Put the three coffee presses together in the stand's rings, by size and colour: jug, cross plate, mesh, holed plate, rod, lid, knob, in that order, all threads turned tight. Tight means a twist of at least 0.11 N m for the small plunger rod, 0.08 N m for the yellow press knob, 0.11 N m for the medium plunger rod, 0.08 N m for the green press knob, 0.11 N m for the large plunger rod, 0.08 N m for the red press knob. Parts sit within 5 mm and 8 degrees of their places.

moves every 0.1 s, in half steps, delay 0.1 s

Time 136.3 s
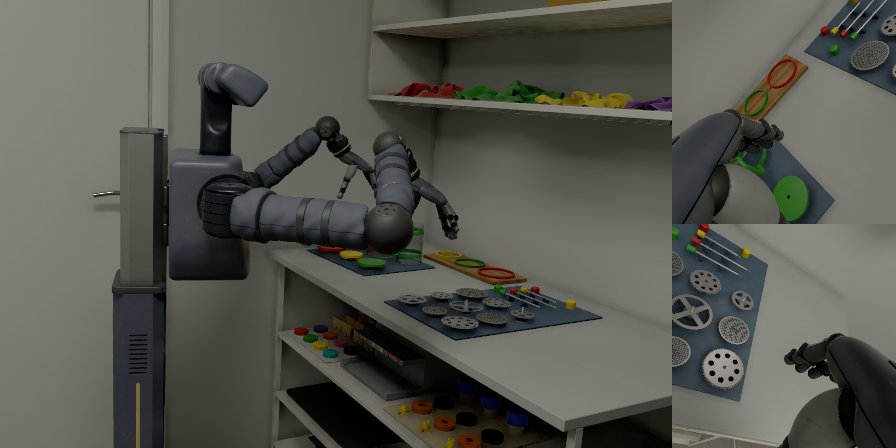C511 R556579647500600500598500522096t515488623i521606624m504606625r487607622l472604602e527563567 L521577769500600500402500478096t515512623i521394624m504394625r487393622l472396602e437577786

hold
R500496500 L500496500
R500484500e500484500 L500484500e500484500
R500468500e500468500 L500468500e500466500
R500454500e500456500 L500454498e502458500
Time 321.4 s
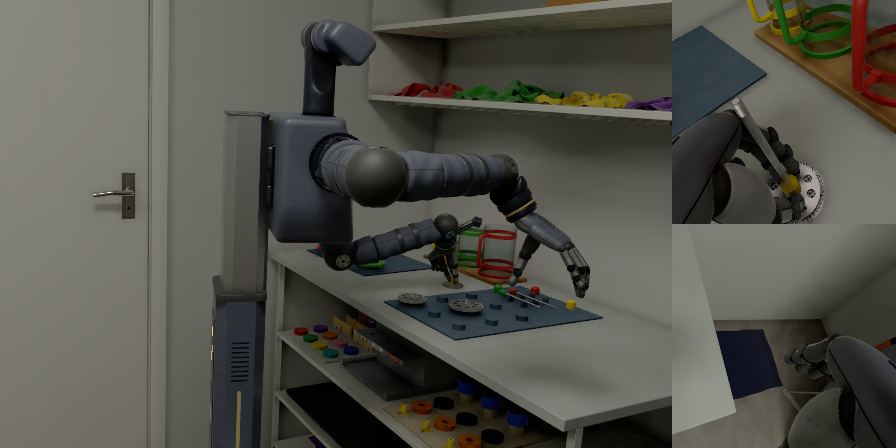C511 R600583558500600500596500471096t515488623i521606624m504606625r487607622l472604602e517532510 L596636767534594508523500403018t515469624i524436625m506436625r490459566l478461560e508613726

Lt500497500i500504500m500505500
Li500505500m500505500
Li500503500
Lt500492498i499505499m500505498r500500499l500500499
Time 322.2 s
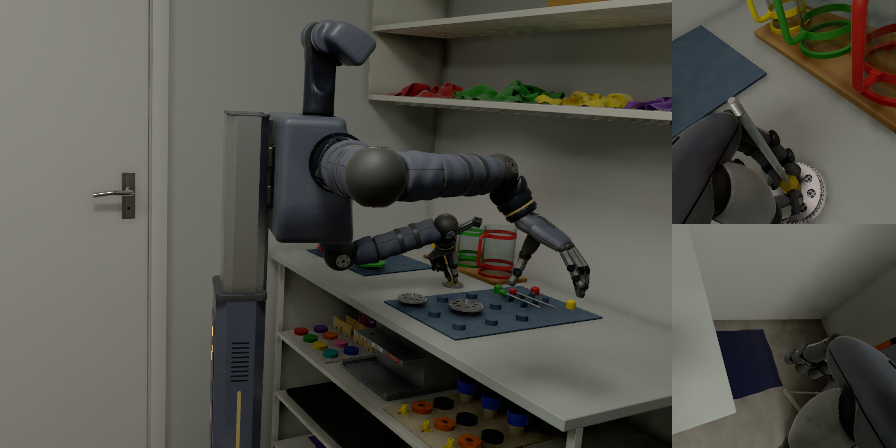C511 R600583558500600500596500471096t515488623i521606624m504606625r487607622l472604602e517532510 L596636767533594508522500403009t515466624i524442625m506442625r490459563l479461557e508613726

L499508502500530500500t501484494
L499506506500566500500t502481493i498508497m500510496r500500497l500500498
L500506508500586500500t502478491i498510496m499511495r500500497l500500498e421488574
L500506508500590500500t502476490i498511496m499512494l500500498e426474586
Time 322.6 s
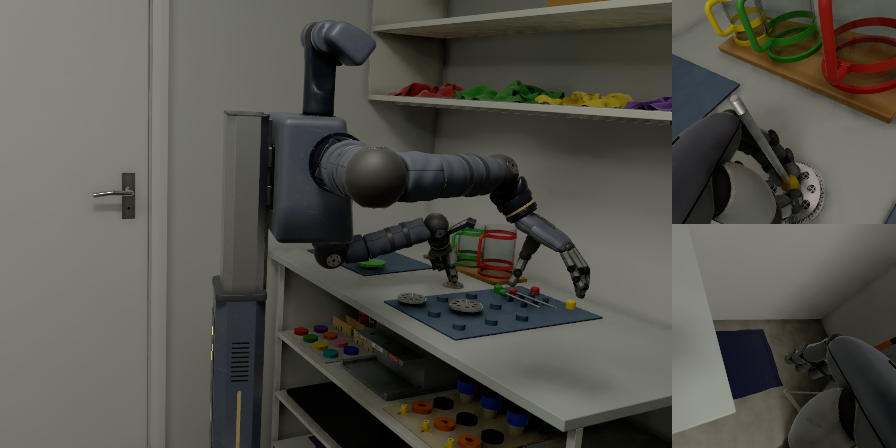C511 R600583558500600500596500471096t515488623i521606624m504606625r487607622l472604602e517532510 L596636768534594497491500400008t516465623i523442624m506442625r491460560l479460554e502613731

L501506506498590500500r499499497l500499498e437462589
L503506503498590500500
L502508501498592500500
L502508501500592500500
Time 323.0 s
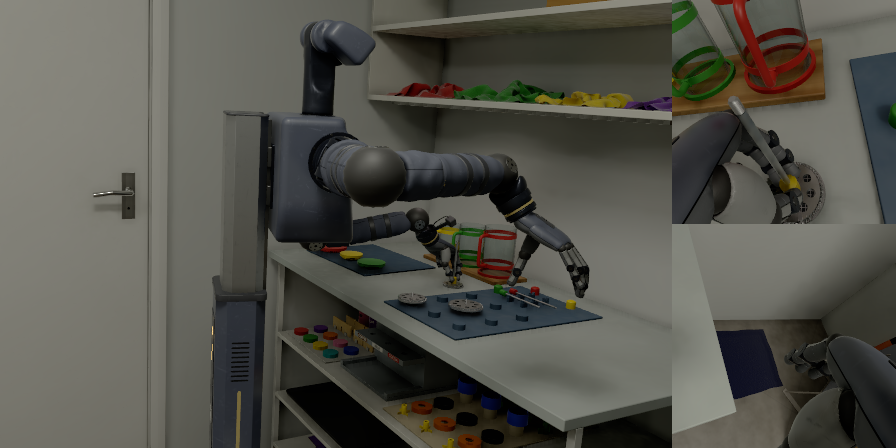C511 R600583558500600500596500471096t515488623i521606624m504606625r487607622l472604602e517532510 L596636768525594477431500428008t516465623i523443624m505442624r490459557l479459552e489605749

L503508503500588500500t501478491m500512495r500499499l500499499
L503508505499586502500e540456538
L505508503499586502500e563470516
L504508501500590500500e584474500
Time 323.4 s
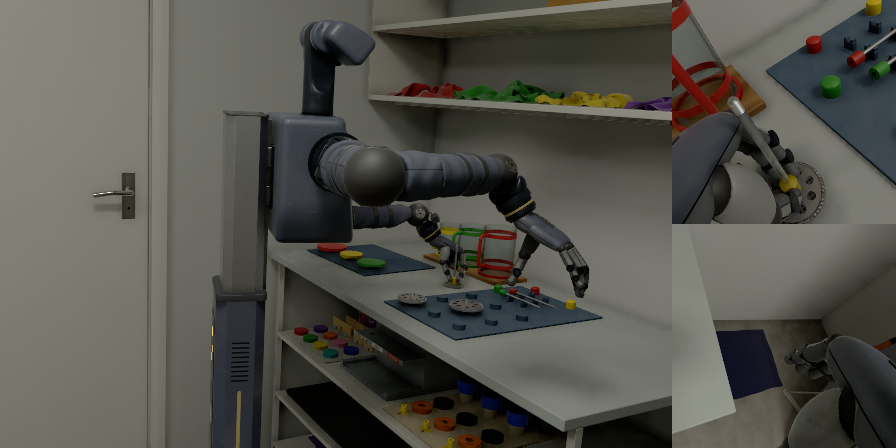C511 R600583558500600500596500471096t515488623i521606624m504606625r487607622l472604602e517532510 L596636768504594467401499485008t516465623i523443624m506442624r490458556l478458551e491593763

L504508501500590500500
L506508501498590500500t500479491i498509496r500499499
L504506499498564500500
L501506498500528500500
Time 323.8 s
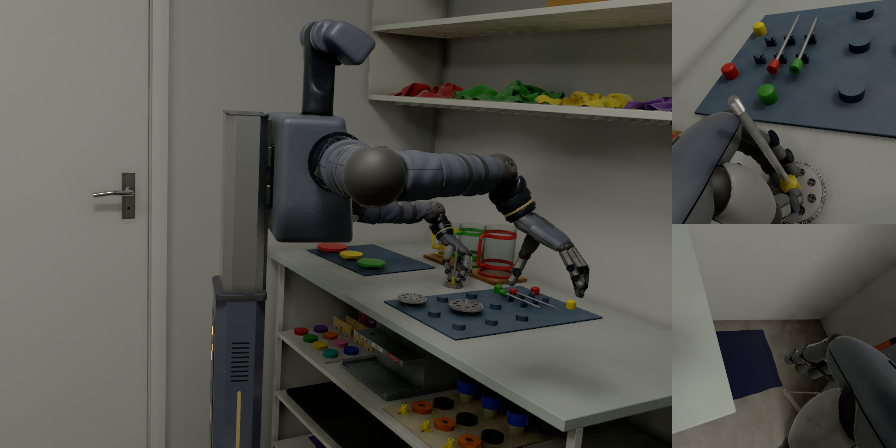C511 R600582558500600500596500471096t515488623i521606624m504606625r487607622l472604602e517532510 L597636768484594470412500548008t515465623i523443624m506442625r490458556l478458551e513585762

hold
hold
L496504501t501480492i499509497m500511495
L498500500t501491497i500504499m500505498
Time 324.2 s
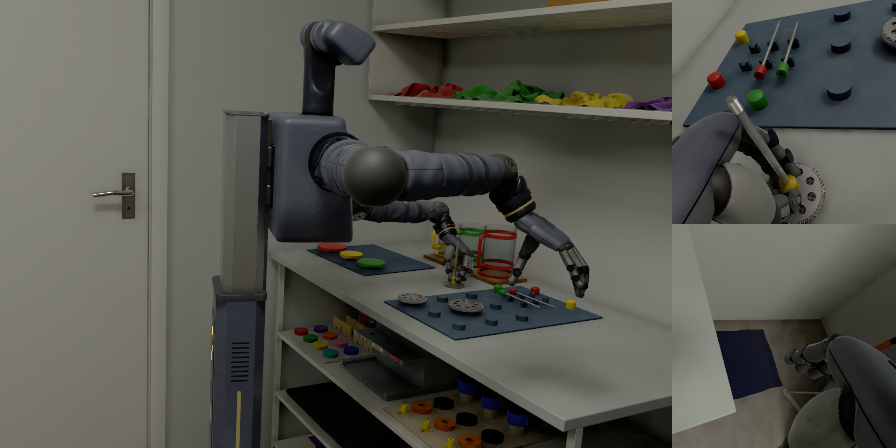C511 R600582558500600500596500471096t515488623i521606624m504606625r487607622l472604602e517532510 L597636768483594471415501553008t514465623i523443624m505442625r490457556l478458551e518583761

Lt500501500i500499500m500500499
L498500500500494500500t500502500i499498500m500498500
L496500501500464500500t500503500i499497500m500497500
L496500501500430502500t500504500i500497500m500496500
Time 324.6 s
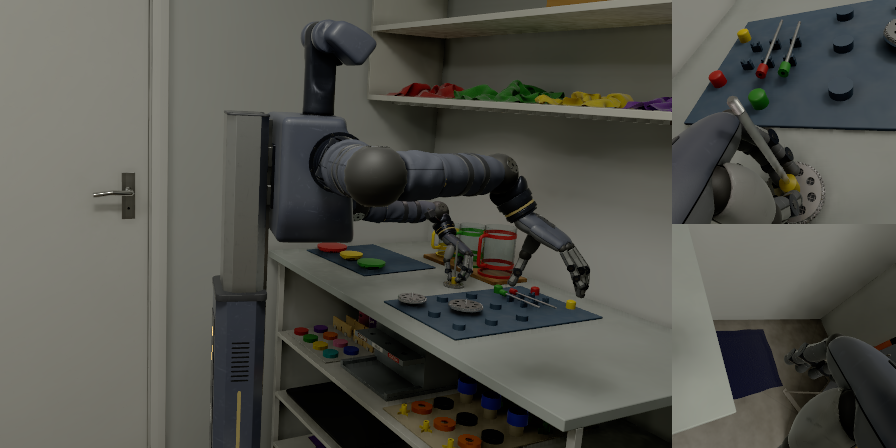C511 R600583558500600500596500471096t515488623i521606624m504606625r487607622l472604602e517532510 L597636768484594470412500548012t514467623i523440625m506440625r490457556l478458551e517583762

L494498501500414500500t501508500i500492500m500491500r500501502l500501501
L494498501500410498500t501507501i501492500m500491500r500502506l500502505
L497498497498412499500m501494501r500501504l500502504e422534490
L498498492498414499500t500502501i501498501r500502504l500500505e447546467
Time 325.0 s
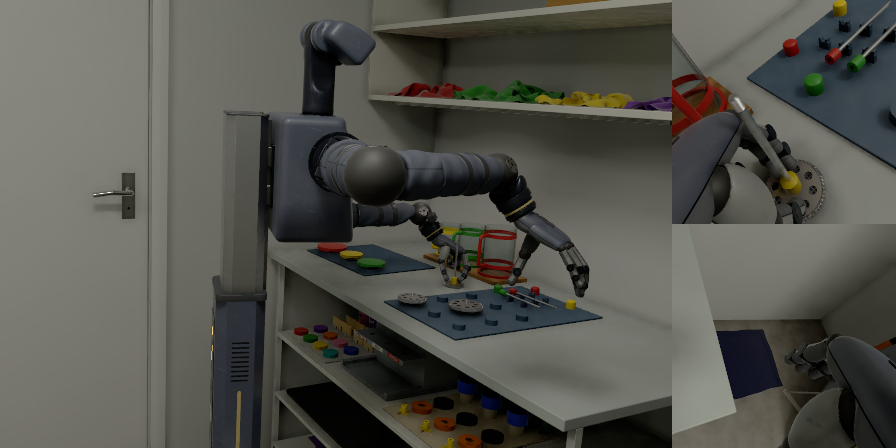C511 R600582558500600500596500471096t515488623i521606624m504606625r487607622l472604602e517532510 L596636769504594467401500487028t515474624i523432625m506431625r490459559l478460553e495591764

L498500492498414500500r500501505l501501504e468552452
L499500496500412500500m500501500l501501504e490556439
L497500497500410500500r500499503
L497500497500408500500i500499500r500500502
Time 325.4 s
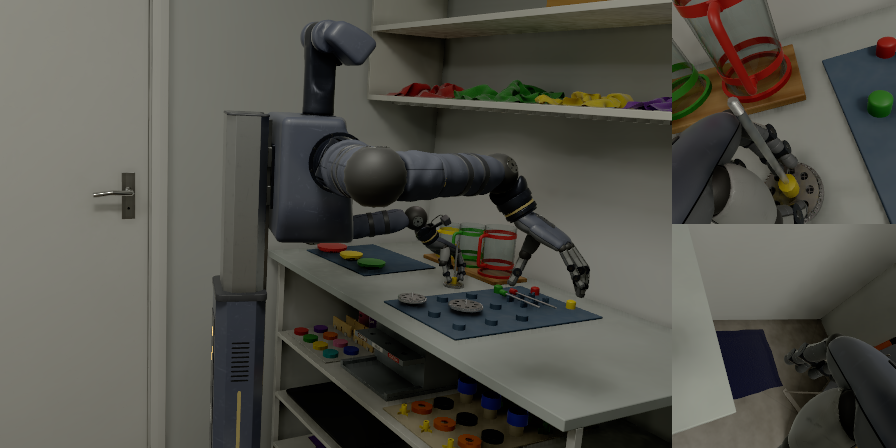C511 R600582558500600500596500471096t515488623i521606624m504606625r487607622l472604602e517532510 L596636768524594476429500430030t515475624i524431626m506430626r490460564l479461559e487601754

L499500496500408502500l500500501
L501502494500410502500r500500501
L502502491499410502500
L502502491499414502500e584504431
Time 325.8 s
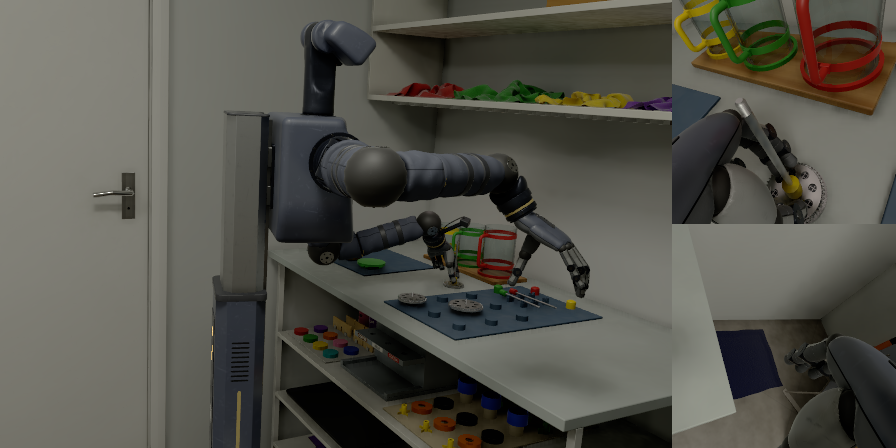C511 R600583558500600500596500471096t515488623i521606624m504606625r487607622l472604602e517532510 L596636768535594496489500401030t515475624i524430626m506431626r490460566l478461560e497612736

L502500491500444502500
L503500495500478502500
hold
hold
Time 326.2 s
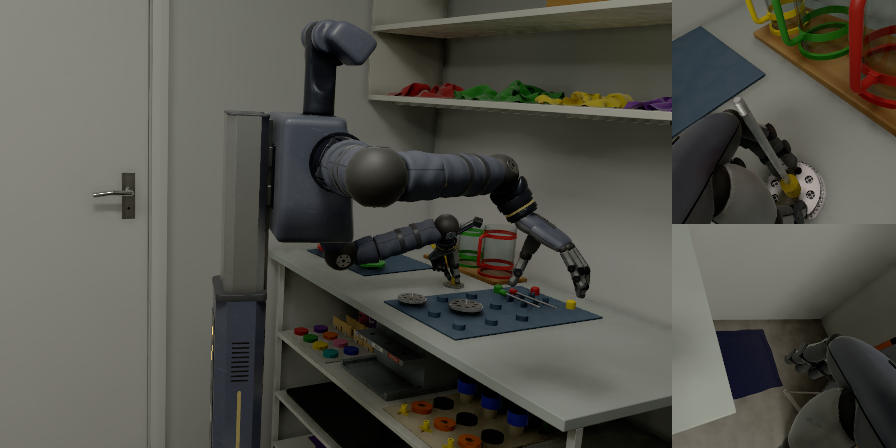C511 R600583558500600500596500471096t515488623i521606624m504606625r487607622l472604602e517532510 L596636767534594508523500403030t515475624i524430626m506431626r490460566l478461560e508612726

L500502498t500497500i500504500m500504500
Lt500489500i500512500m500511500
Lt500494499i499504499m500503499l500500499
Lt500499500i500503500m500502500l501500500
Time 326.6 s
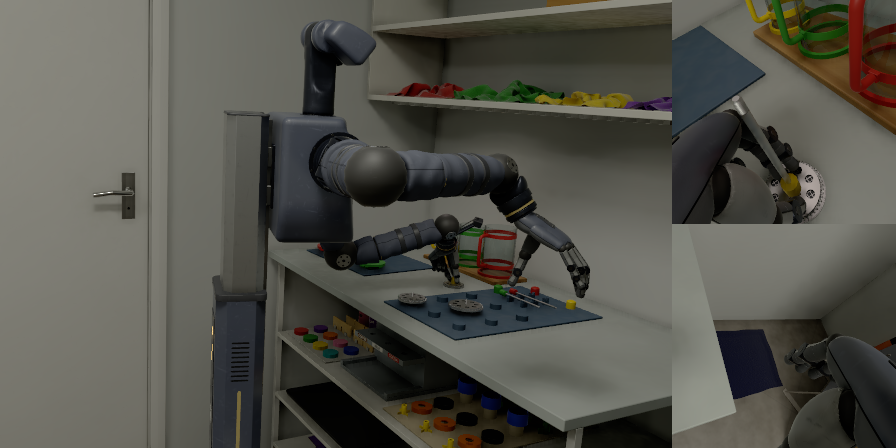C511 R600583558500600500596500471096t515488623i521606624m504606625r487607622l472604602e517532510 L596636767534594508523500403018t515470625i524437626m506437626r490460566l478461560e508612726

Lt500496500i500504500m500504500
Lt500498500i500504500m500504500
Lt500496500i500504500m500505500
Lt500495499i499504499m500503499
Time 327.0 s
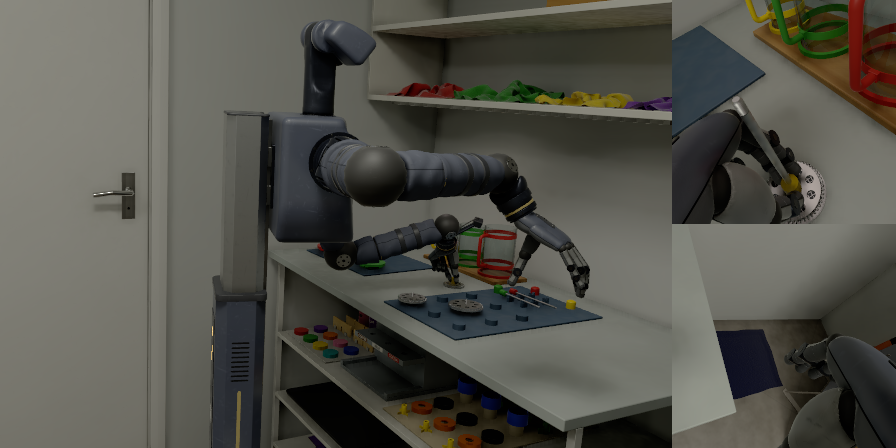C511 R600583558500600500596500471096t515488623i521606624m504606625r487607622l472604602e517532510 L596636767533594508523500403012t515467624i524440626m506440626r490460566l479461560e509612726

Lt501486495i499508497m500507497r500500497l500500498
Lt502477491i498512495m499510494l500500497
Lt502481492i498510496m499509495r500500497l501500497
L500502500t502488496i499506498m499506497r500500497l501500497
L499506502500504500500r500500497
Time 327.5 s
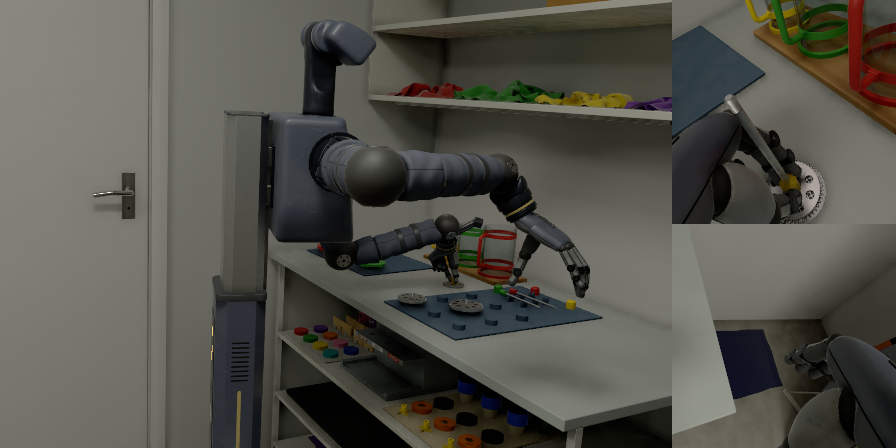C511 R600583558500600500596500471096t515488623i521606624m504606625r487607622l472604602e517532510 L596636767533594508523500403007t514464623i524443625m506441625r490460563l479461557e509612726

L499508504500534500500t502487496m500507497r500500497l500500498
L499506506500568500500t502485495i498507498r500500497l500500498
L497506507500586500500t501483494i498508497m500508497l500500498e422490576
L500506508500590500500t502481493i498509497r500499497l500499498
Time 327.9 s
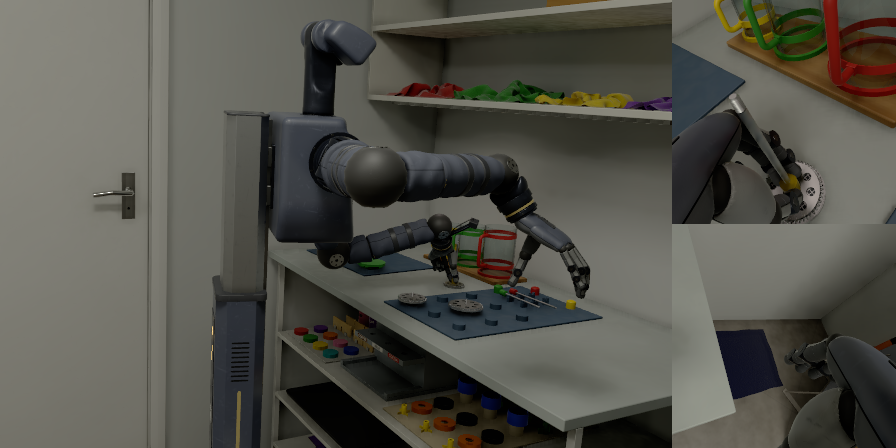C511 R600583558500600500596500471096t515488623i521606624m504606625r487607622l472604602e517532510 L597636767534594500498500400008t516465624i524443625m506441624r491460560l479461554e502613731

L501506506498592500500m500509496
L503506503498592500500l500499499
L503506503500592500500t501482493r499499499l500499499
L503506503500590500500
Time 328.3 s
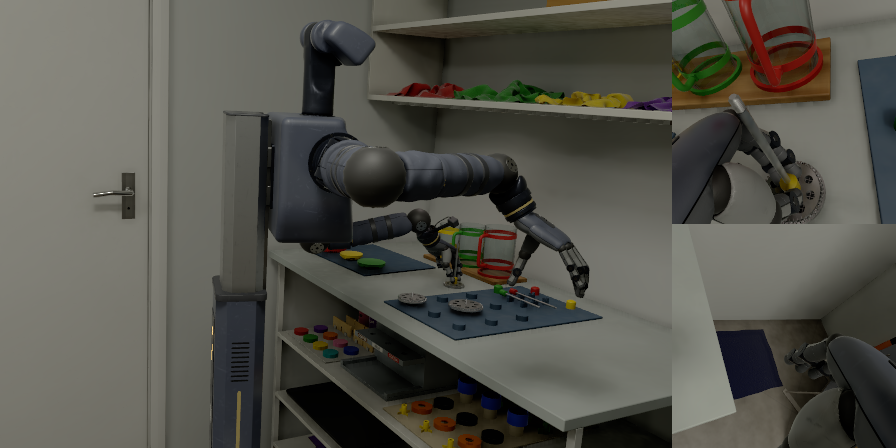C511 R600582558500600500596500471096t515488623i521606624m504606625r487607622l472604602e517532510 L597636768526594478435500424008t516465624i524443625m506441625r491459557l479460552e489605750

L503506503498588500500
L505506503498586500500t501484494i498508497m499508497r500499499l500499499
L505506503500586500500
L504506501500590500500
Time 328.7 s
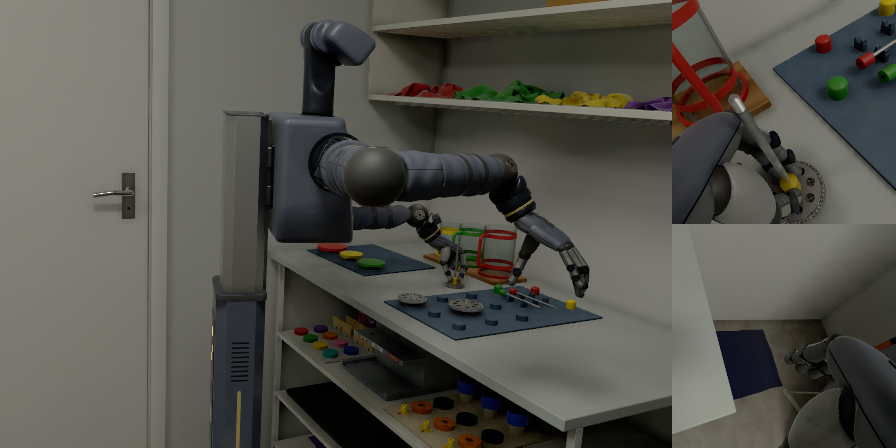C511 R600582558500600500596500471096t515488623i521606624m504606625r487607622l472604602e517532510 L597636768507594467402500479008t515465623i524443625m506441625r490458557l478459551e492592763

L506506501500592500500
L506506499500588500500
L503504497500560500500
L500504498498526500500
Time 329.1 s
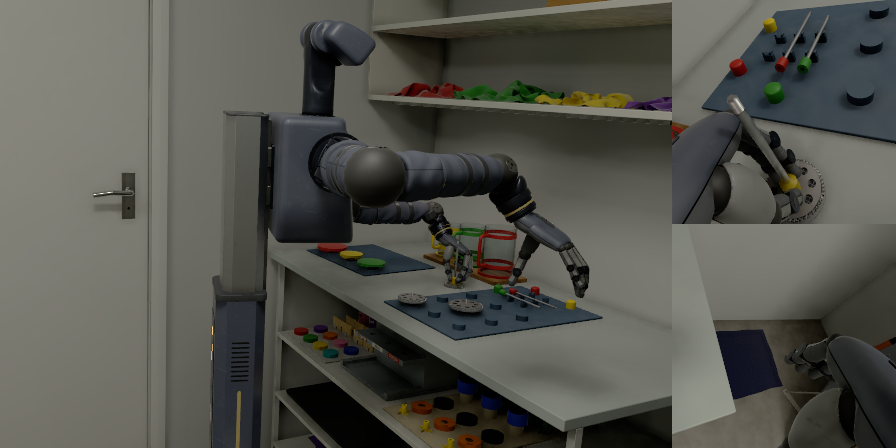C511 R600582558500600500596500471096t515488623i521606624m504606625r487607622l472604602e517532510 L597636768486594470410500543008t516465623i524443625m506442625r490458556l478458551e513585762

hold
hold
L498502500t501486495i498507497m500507497r500499500
L500500500t500494498i499503499m500503499
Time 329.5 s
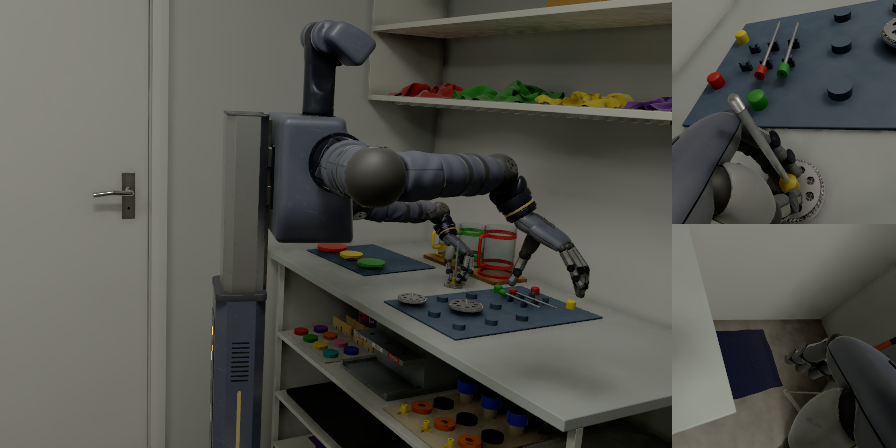C511 R600582558500600500596500471096t515488623i521606624m504606625r487607622l472604602e517532510 L597636768482594471415501553008t515465623i524443625m505441625r490458556l478458551e518583761

Lt500501500i500499500m500499500r500501500
L498498500500494500500t500502500i500498500m500498500r500501500
L496500501502462501500t500503500i500497500m500496500
L496500501502430501500t500504500i500496500m500496500
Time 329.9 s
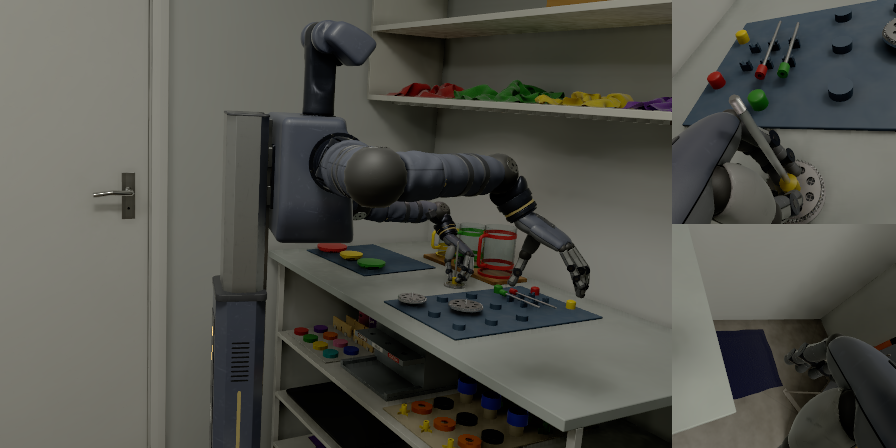C511 R600583558500600500596500471096t515488623i521606624m504606625r487607622l472604602e517532510 L597636768483594470414500551011t515467624i524441625m505440625r490458556l478458551e518583762

L494500501500414500500t500508500i500490500m500491500r500500503l500501503
L494500499500410498500t500507501m501491501r500501503e399530506
L495498495500412498500m501492501r500501507l501502506e420540484
L497498495498414499500l500501504e445548466
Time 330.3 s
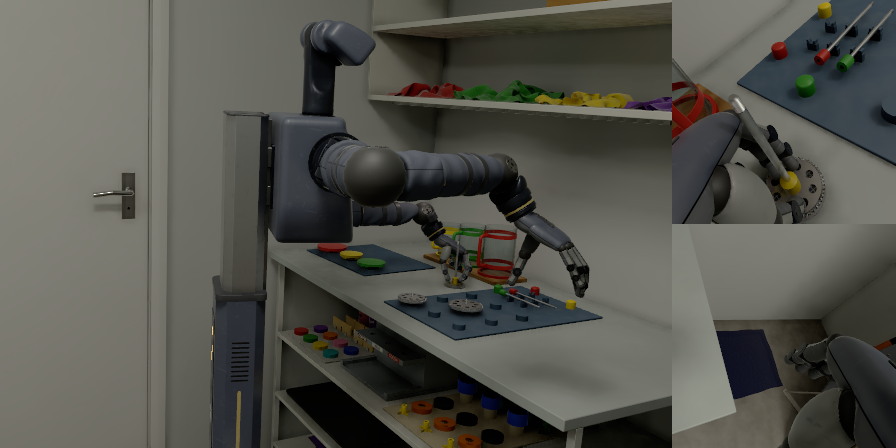C511 R600582558500600500596500471096t515488623i521606624m504606625r487607622l472604602e517532510 L597636768501594467400499495026t515473624i524433625m506433625r490459558l478459553e496590764

L499500494498414499500m500499500l500500503
L499500496500412500500m500502500r500500502l500500502
L497500497500410500500r500500502
L497500497500408500500
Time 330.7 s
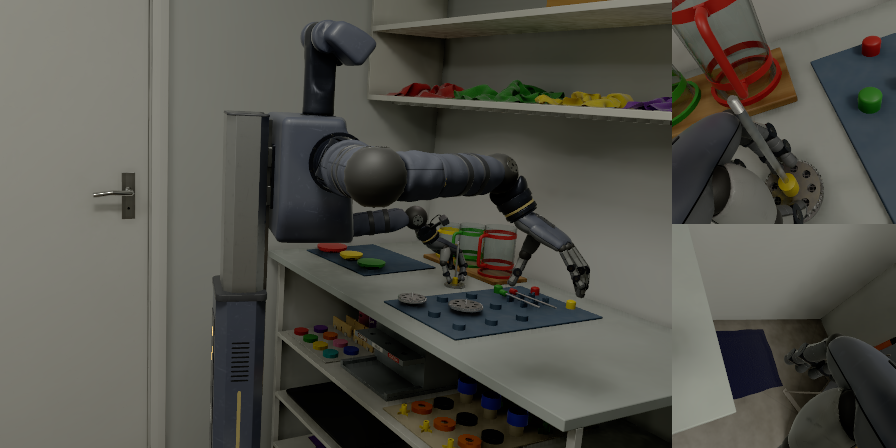C511 R600582558500600500596500471096t515488623i521606624m504606625r487607622l472604602e517532510 L597636767522594474423500436031t515475624i524431625m506429625r490459564l478460557e488601755

L499500496500408502500r500500502l501500501
L501500494500410502500
L501502494499410502500
L501502494499414502500l500500501
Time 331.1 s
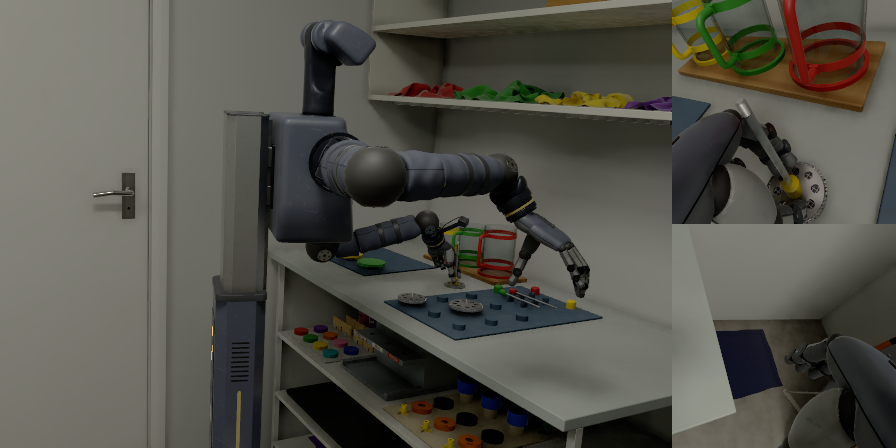C511 R600583558500600500596500471096t515488623i521606624m504606625r487607622l472604602e517532510 L597636768534594494481500402030t515475624i524430625m506431625r490459566l479461559e497611737

L503502493500444502500
L503502493500478502500
hold
hold
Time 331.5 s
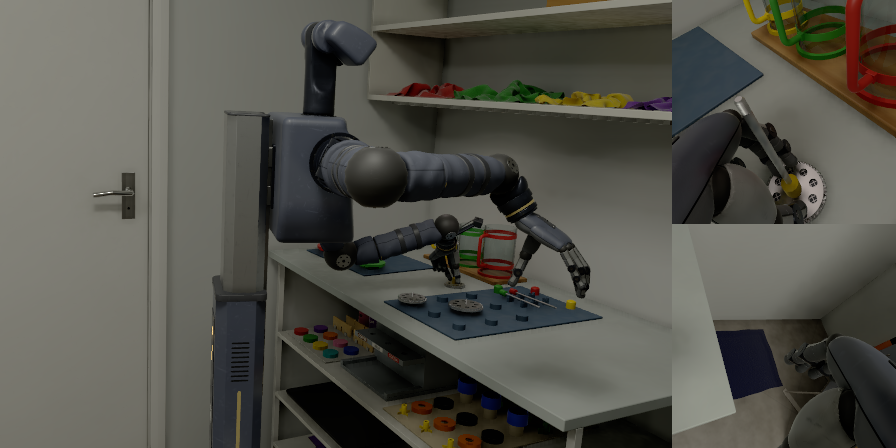C511 R600583558500600500596500471096t515488623i521606624m504606625r487607622l472604602e517532510 L597636767534594508522500403030t515475624i524430625m506431625r490459566l479461560e508612726

hold
hold
Lt500492500i500507500m500508500
Lt500489500i500512500m500511500
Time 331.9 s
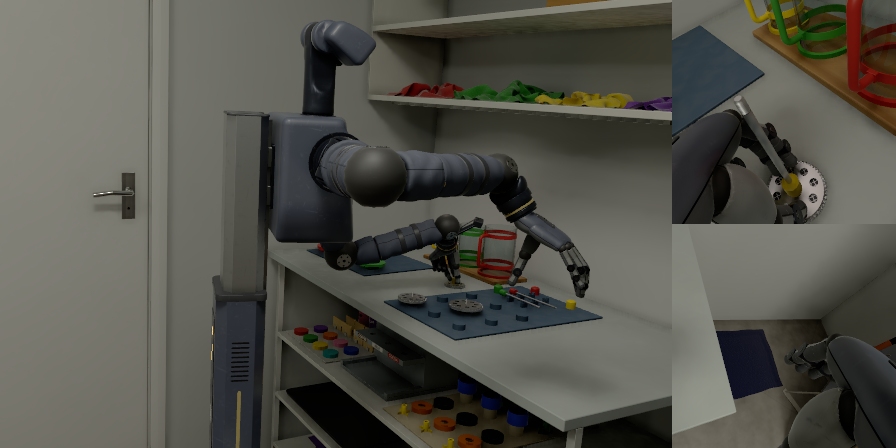C511 R600583558500600500596500471096t515488623i521606624m504606625r487607622l472604602e517532510 L597636767534594508522500403030t515475624i524430625m506431625r490459566l479461560e509612726

Lt501496499i499501500m500502499
Lt501488496i499505498m500506497r500500498l500500498
Lt500498500i499502500m500501500r500501500l500501500
Lt501490498i499508499m500507499r500500499l500500499
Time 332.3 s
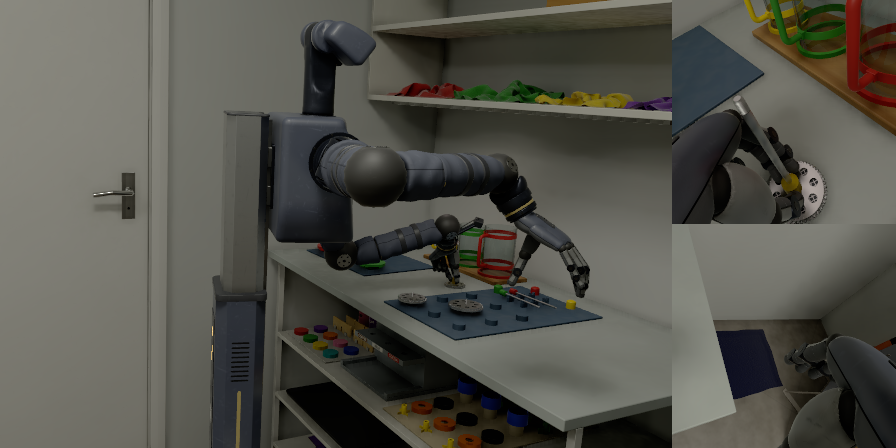C511 R600582558500600500596500471096t515488623i521606624m504606625r487607622l472604602e517532510 L597636767534594508522500403015t515467624i524437625m506438624r490459566l479461559e509612726

Lt502482494i498512497m499510497r500500497l500500498
Lt503475489i498514495m499513494l501499497
L500502502i498512495m499512494
L500506502t504475489i498512495m499513494r500500497l501499498
